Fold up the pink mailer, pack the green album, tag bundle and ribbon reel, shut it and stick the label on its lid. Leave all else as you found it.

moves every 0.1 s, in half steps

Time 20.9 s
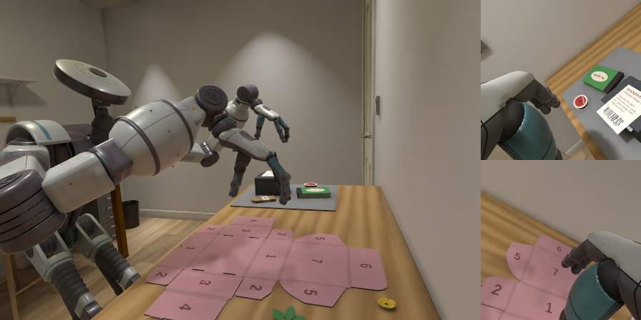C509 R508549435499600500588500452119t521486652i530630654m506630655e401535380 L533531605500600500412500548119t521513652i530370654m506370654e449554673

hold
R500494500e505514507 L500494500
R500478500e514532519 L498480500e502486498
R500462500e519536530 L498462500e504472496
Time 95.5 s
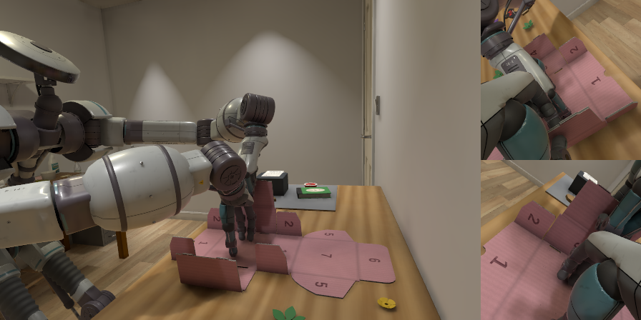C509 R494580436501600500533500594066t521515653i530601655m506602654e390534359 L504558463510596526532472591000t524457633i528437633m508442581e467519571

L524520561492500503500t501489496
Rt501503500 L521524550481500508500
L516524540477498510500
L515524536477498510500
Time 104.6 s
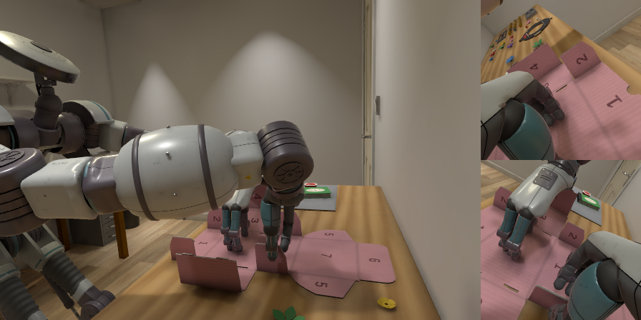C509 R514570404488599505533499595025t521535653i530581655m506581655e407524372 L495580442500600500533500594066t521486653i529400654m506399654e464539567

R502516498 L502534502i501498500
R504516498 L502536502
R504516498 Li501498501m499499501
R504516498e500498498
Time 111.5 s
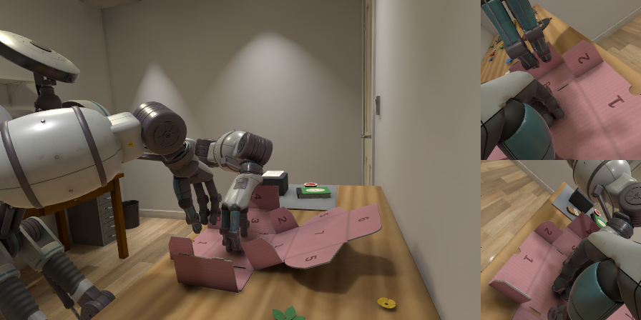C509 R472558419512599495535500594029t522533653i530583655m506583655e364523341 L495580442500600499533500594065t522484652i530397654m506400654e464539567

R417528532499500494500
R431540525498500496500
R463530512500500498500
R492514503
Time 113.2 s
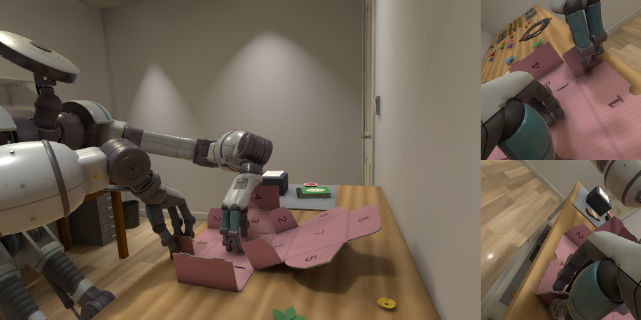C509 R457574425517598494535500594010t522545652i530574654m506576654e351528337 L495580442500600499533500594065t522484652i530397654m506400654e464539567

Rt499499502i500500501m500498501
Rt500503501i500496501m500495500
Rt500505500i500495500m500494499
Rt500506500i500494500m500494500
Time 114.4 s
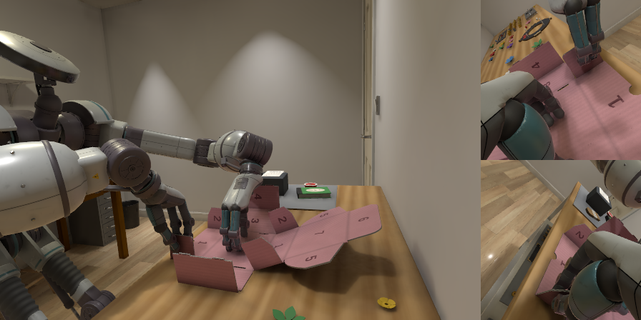C509 R457574425517598494535500594000t521550652i529567654m505568654e351528337 L495580442500600499533500594065t522484652i530397654m506400654e464539567

hold
R515492495502500504500
R523484492503500510500
R529480489503500512500
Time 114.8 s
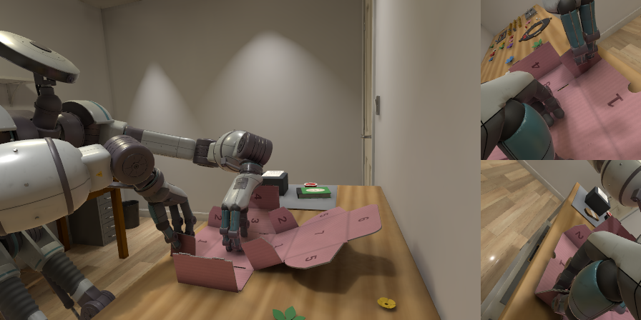C509 R458572424513599496535500594000t521550653i529567654m505568654e354528337 L495580442500600499533500594065t522484652i530397654m506400654e464539567

R533482487503500512500
R536482485505500511500
R538484486505502511500
R538488486503502510500
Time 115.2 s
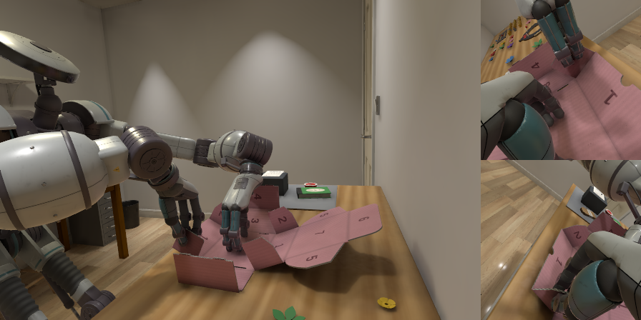C509 R463569422504600499535499594000t523550653i529567654m505568654e360528340 L495580442500600499533500594065t522484652i530397654m506400654e464539567

R540492486503500510500t500521491m501493496
R540498486503500510500e533494513
R538502484503500510500e531494513
R538508484503500510500e533498515
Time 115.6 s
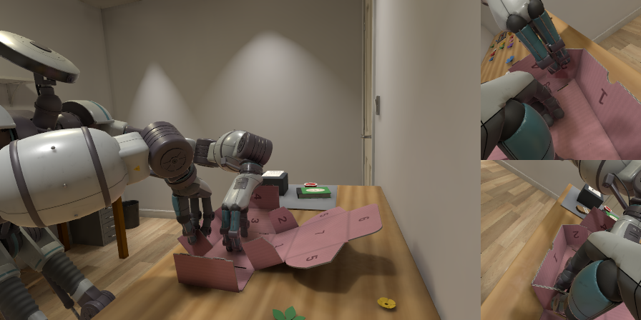C509 R469568420496600502535500594000t523550653i529567654m506568654e368527343 L495580442500600499533500594065t522484652i530397654m506400654e464539567

R538512486503502510500
R533518487503502510500
R531522487503500510500
R529526489505500511500
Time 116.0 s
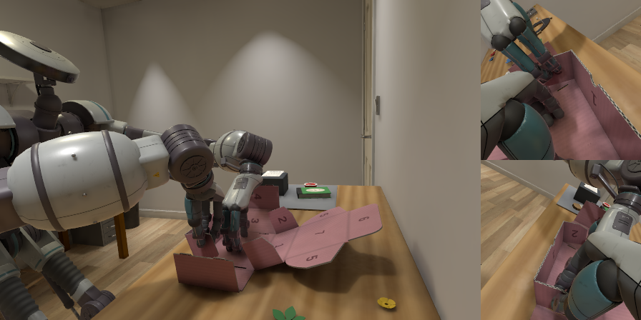C509 R474569418489599505536500593000t523550652i529567654m506568654e374528347 L495580442500600499533500594065t522484652i530397654m506400654e464539567

R527532489503500510500t499520492
R525534490501500508500
R521534492499500506500
R513528493
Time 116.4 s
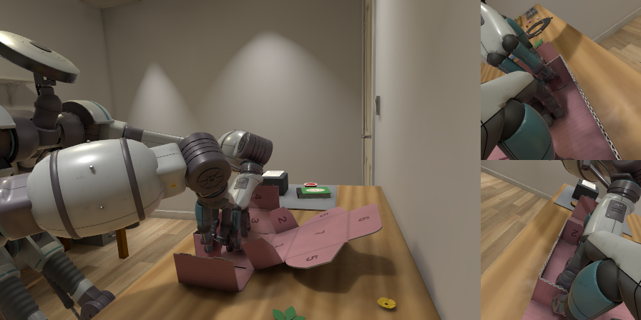C509 R478572417482598508535499594000t522550652i529567654m506568654e379530350 L495580442500600500533500595065t522483652i530396654m505400654e464539567

Rt502521492m500494497
R508522497
hold
L500528502m501498501
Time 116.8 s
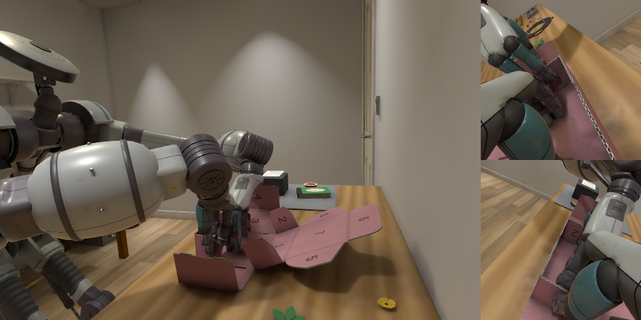C509 R479572416482598508535498594000t522550652i529567654m507567654e379530350 L495580442499600500532500595064t521483652i531396654m505400654e464539567

L500492502t500503501i499502501m501497501e501490508
L500448502t500505501i499500501m501496501e508468505
L500406498t500505500i500497500m501495500e512452499
L496386498m501493500e513448495
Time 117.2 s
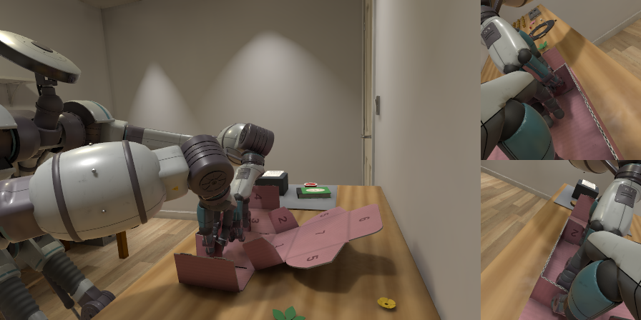C509 R479573416482598508535498594000t523550652i529567654m507567654e379530350 L496571443499600500531500595068t521487653i530396655m504401655e465534568

L497392508496506498500t500502500m502492500e510452503
L506402525494506499500m503490499e504462518
L523432554490506503500m502492499e496482542
L538460584485504505500m500499500e485502569
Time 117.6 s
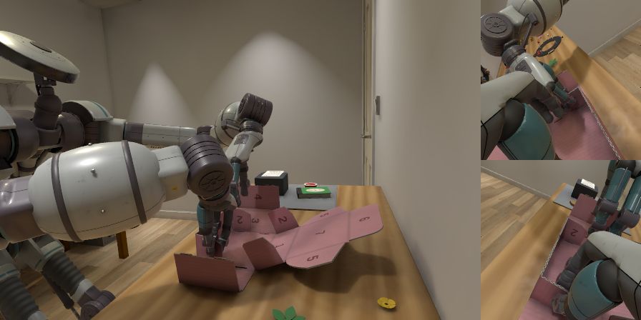C509 R480573416482598508535499594000t523550652i529568654m506568654e379530350 L497550449499600496533504594076t521489653i530394654m507392654e466526572

L543480599483502506500m499503500e478514580
L542486601483502508500e477518574
L543490599481502508500m500502500e473520574
L543494595479502510500e471522568
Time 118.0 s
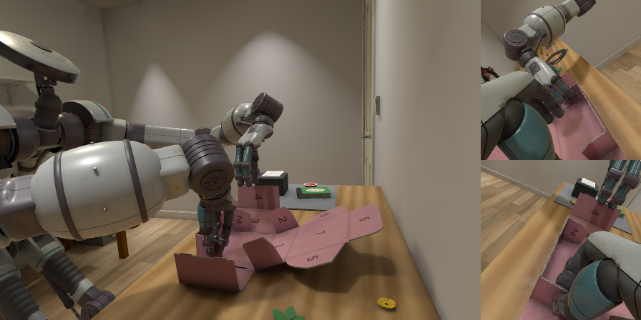C509 R480573416481598508535500594000t523550652i529567654m506568654e379530350 L505546470494598482534519592075t521489653i530394654m506394654e461530589

L536502582473502511500
R502518498500500500500 L530512565469502513500
L522520546468500515500
L517528532468500515500
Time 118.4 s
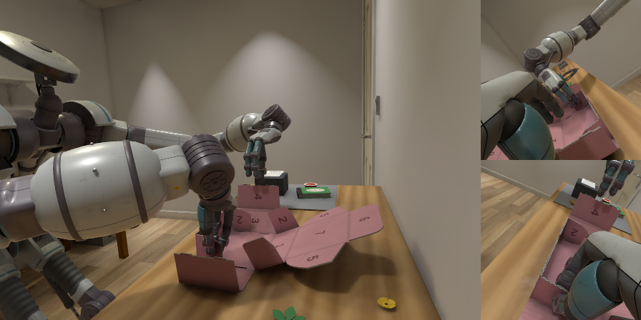C509 R480573416481598508535499594000t523550652i529567654m506568654e379530350 L510546483487592464533539586075t521489653i530394654m506394654e454539599

L507542507473500511500e477552512
L499556486477500510500e482550500
L491560467487500507500
L488556459
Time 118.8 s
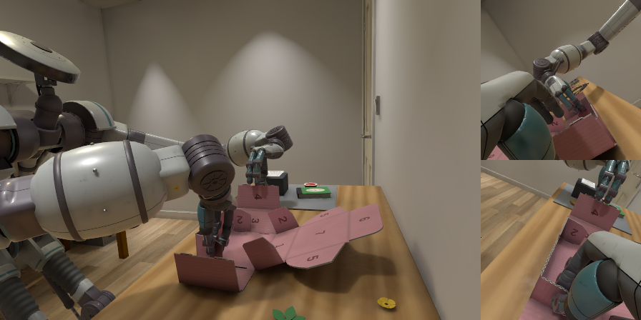C509 R480573416481598508535499594000t523550652i529567654m506568654e379530350 L510556482480582446529557577075t521489653i530394654m506394654e451549600

L486550456500500500500
L486550456
L486550456
L486548458e498518484
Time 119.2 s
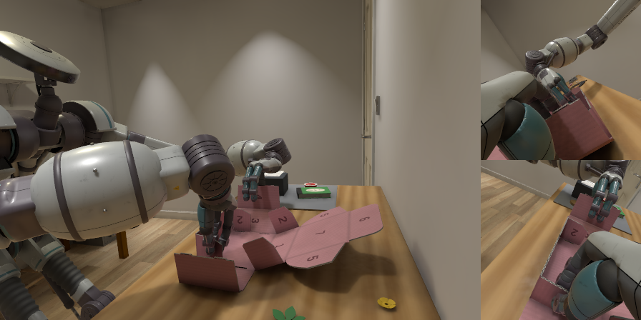C509 R480573416481598508535499594000t523550652i529567654m506568654e379530350 L507565474480582446529558576075t521489653i530394654m506394654e450555595

L488522463504500498500
L491492467508500497500
L493482471513500495500
L494488475517500494500
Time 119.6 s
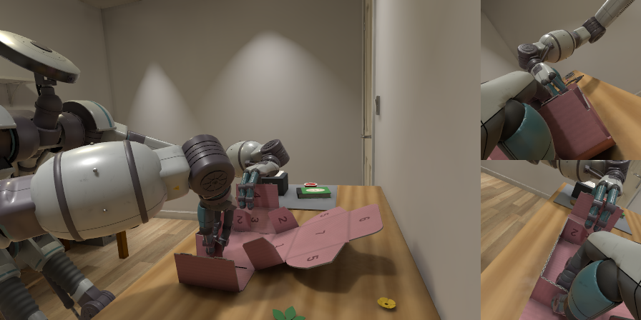C509 R480573416481598508535499594000t523550652i529567654m506568654e379530350 L504567466481585451530552580075t521490653i530394654m506394654e452553592

L497494486513500495500
hold
L502502498
hold
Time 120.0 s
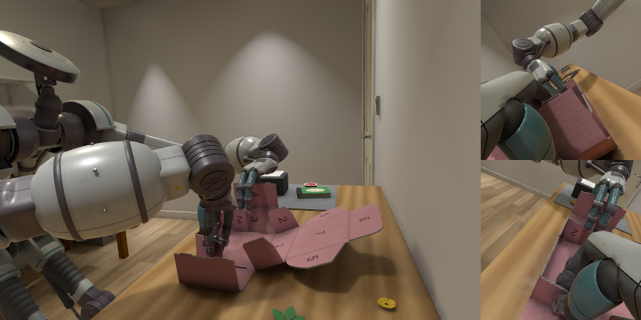C509 R480573416481598508535499594000t523550652i529567654m506568654e379530350 L504566465483588456531547582075t521490653i530394654m506394654e454551591

Lt501499500
hold
L504504498
L504504496
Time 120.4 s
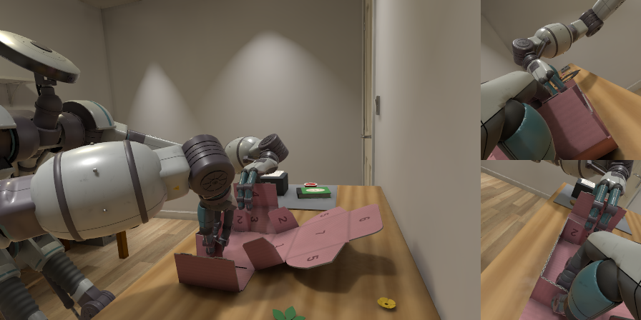C509 R480573416481598508535499594000t523550652i529567654m506568654e379530350 L504566464483588456531547582075t522490653i530394654m506394654e454551591

hold
hold
hold
L499504488513500495500t499500500i500504500m500503500
L494504475527498491500i500506500m500505500
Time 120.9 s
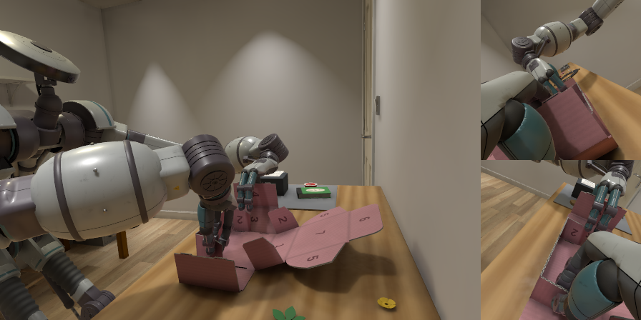C509 R480573416481598508535499594000t523550652i529567654m506568654e379530350 L504567464484590459532544584074t522490653i530395654m506395654e455550590

L493504471533498487500e528446477
L494508475535500487500i500505500m500505500e527446474
L496510482535500487500i500505500m500505500e525450468
L496514483535500487500i500505500m500505500e524454464
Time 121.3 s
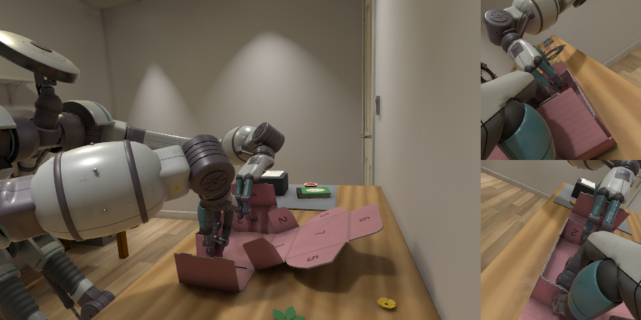C509 R480573416481598508535499594000t523550652i529567654m506568654e379530350 L502568460493598483534518592068t521491653i530402654m506402654e460539584

L498512484534500485500i500505500m500505500
L499512488536500485500i500505500m500505500
L501510492535500487500i500505500m500505500
L501512492535500487500i500505500m500504500
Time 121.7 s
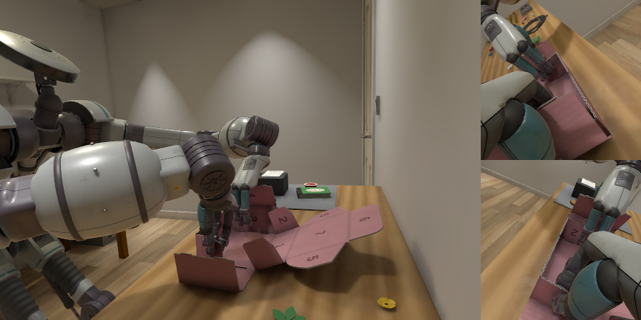C509 R480573416481598508535499594000t523550652i529567654m506568654e379530350 L502571458503600509535491593062t521491653i530409654m506408654e465530575

L501510494533500487500i500504500m500504500
L501508494531500489500i500505500m500504500
L502506496531500489500i500504500m500504500e512460455
L502506496529502489500i500504500m500504500
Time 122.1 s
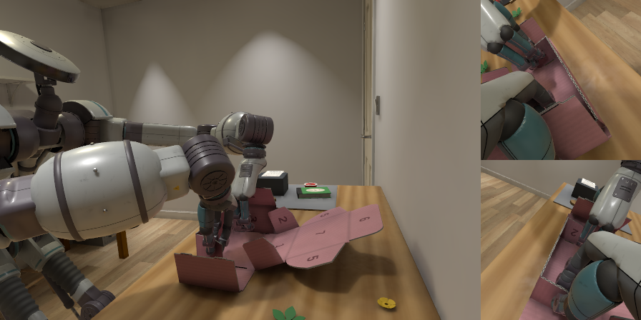C509 R480573416481598508535499594000t523550652i529567654m506568654e379530350 L502572459510595529533469589057t521490653i530414654m506412654e468523566

L502500498519502494500i500504500m500504500
L502500500i500504500m500504500
L504500504i500505500m500504500
L504500502i500505500m500504500
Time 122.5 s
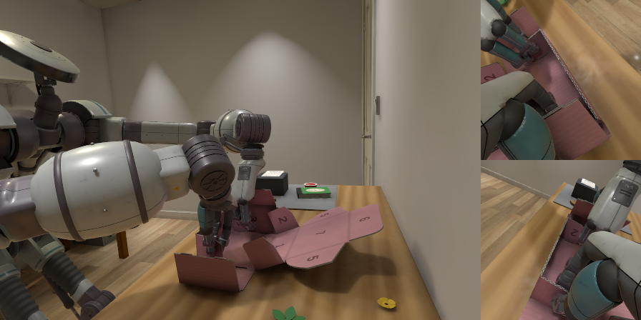C509 R480573416481598508535499594000t523550652i529567654m506568654e379530350 L502572459515591539532458585051t521490653i530419655m506418654e468520562

L504500500i500505500m500504500
L502500500i500505500m500504500
L504500502i500505500m500504500
Li500505500m500504500
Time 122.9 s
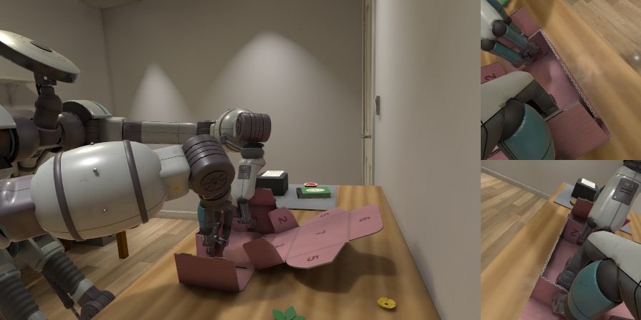C509 R480573416481598508535499594000t523550652i529567654m506568654e379530350 L503571460515591539532458585046t521490653i530426655m506423654e468520563

Li500505500m500504500
L502504500i500505500m500504500
Li500505500m500504500
L504502500i500505500m500505500
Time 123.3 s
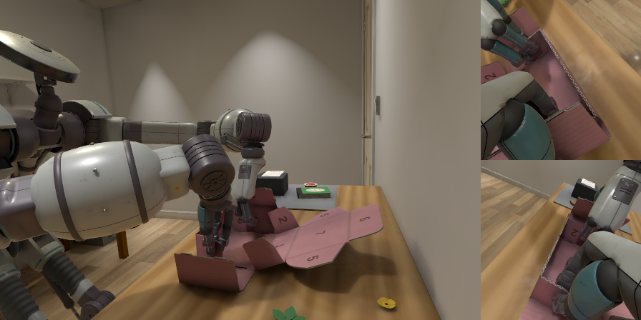C509 R480573416481598508535499594000t523550652i529567654m506568654e379530350 L503571460515591539532458585041t521490653i530431655m506428654e468520563

L504502500i500500499m500505500
L504502502i500500499m500505500
Lm500505500
Lt501484499i499509498m500501499
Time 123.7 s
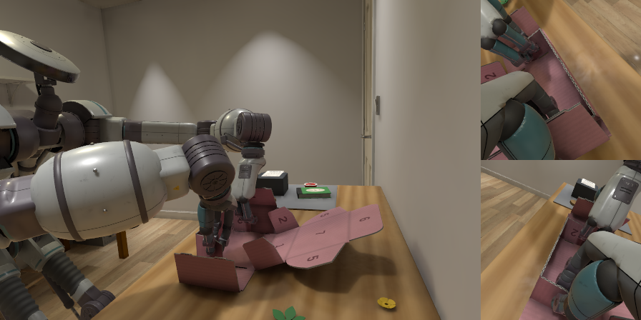C509 R480573416481598508535499594000t523550652i529567654m506568654e379530350 L503571461514591539532458585038t521490653i530430655m506434654e468520564

Lt501475498i499516495m500502498
Lt502470496i499520493m500504497
Lt501481497i499520491
Lt500487497i499523491m500508498
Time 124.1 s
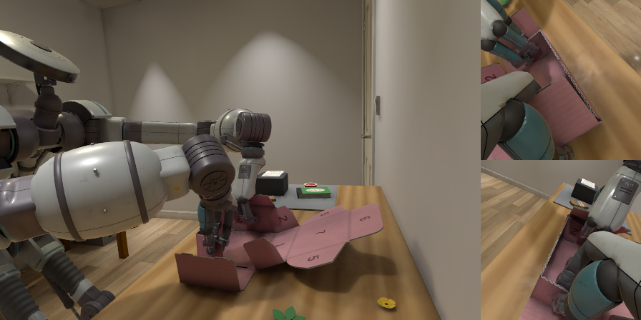C509 R480573416481598508535499594000t523550652i529568654m506568654e379530350 L503571460514591539532458585009t522466651i530436654m506437652e468520563

R500518498 Lt500492499i499522492m500507499
Lt500491498i500522491m500506499
Li499520491
Li499518492
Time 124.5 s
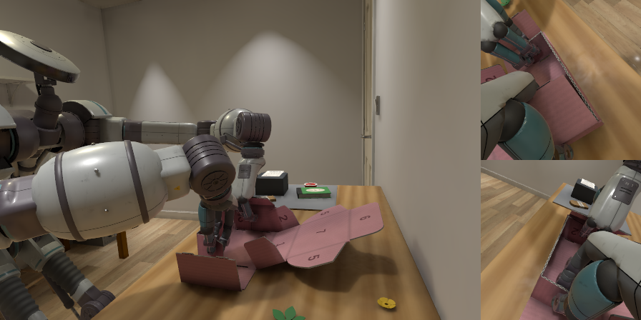C509 R480573416481598508535499594000t523551652i529568654m506568654e380530350 L502571460514591539532459585003t522464651i530440654m506442652e468520563

L505504507502500498500i499516492m501504498
Li498517492
Li499518492
Li500520491m500495504
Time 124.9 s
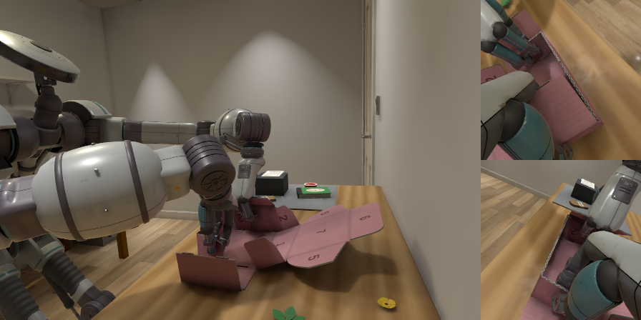C509 R480573417481598508535499594000t523551652i529568654m506568654e380530350 L502571460515591538532459585003t522464651i529440654m507442652e468520564

Lm500493502
Lm500494501
Lm500494501
Lm500494501
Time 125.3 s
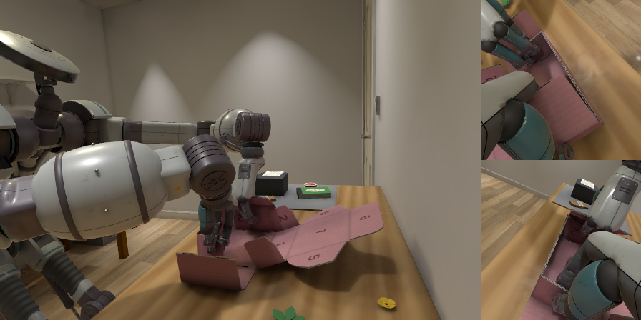C509 R480573417481598508535499594000t523551652i529568654m506568654e380530350 L503571460515591538531459586006t523465651i531441654m507436654e468520564

Lm500493501
Lm500493501
Lm499492502
hold
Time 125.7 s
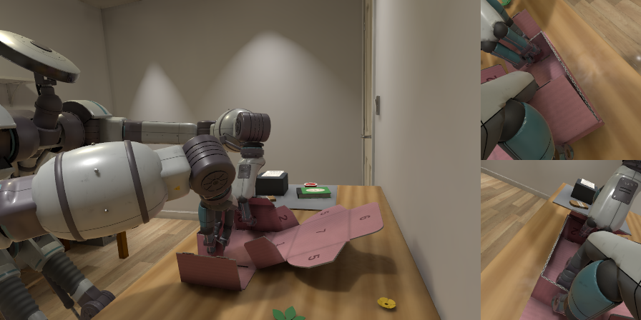C509 R480573417481598508535499594000t523551652i529568654m506568654e380530350 L503571460515591538531459586011t523465651i531441654m506426656e468520564

hold
Rt500513495i500490496m500495498
Rt500503499i500497499m500499499
Rt500499500i500501500m500501500
hold
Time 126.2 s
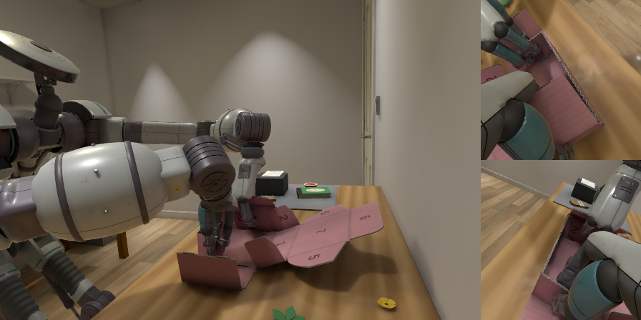C509 R480573416481598508535499594000t523550652i529570655m506568654e380531350 L503571460515591538531459586013t522466651i530442653m506423657e468520564

Rt500499500
Rt500499500i500499499m500502500
Rt500497500i500502499m500504500
Rt499491500i500507499m500508500
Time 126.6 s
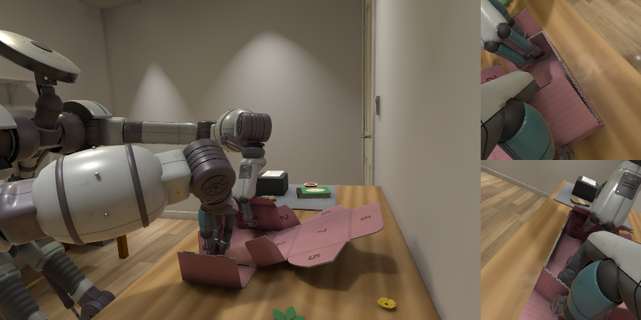C509 R480575416481598508535499594003t523548653i529572654m506570654e379531350 L503571461515591539531459585013t522467651i530443653m506423657e468520564

Rt498486500i500512499m500510500
Rt499487500i501511500m500511500
Ri501506501
hold
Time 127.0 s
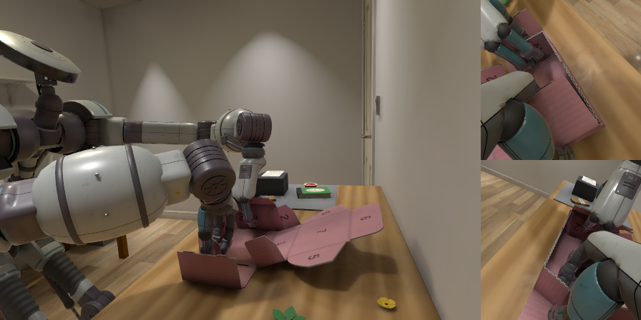C509 R480575416481598508535500594030t522533653i530584654m506583654e379531350 L503571461515591539532459585013t522467651i530444653m506423657e468520564

Rt500499501
R500498500
R500488500
R500466500
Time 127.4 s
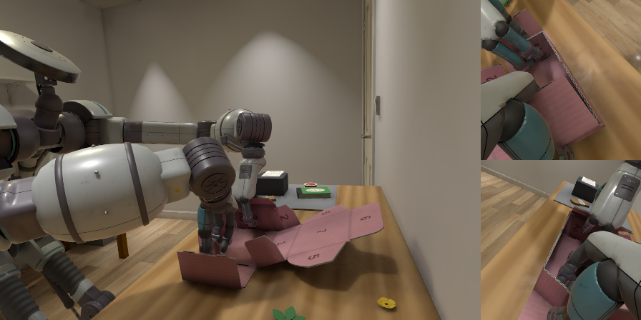C509 R480573416481598508535500594031t521532654i530584655m506584654e379530350 L503571461515591539532459585013t522467651i530444653m506423657e468520564

R504444498e504470496
R513430495498500498500
R525430490498500496500
R548448485497500492500
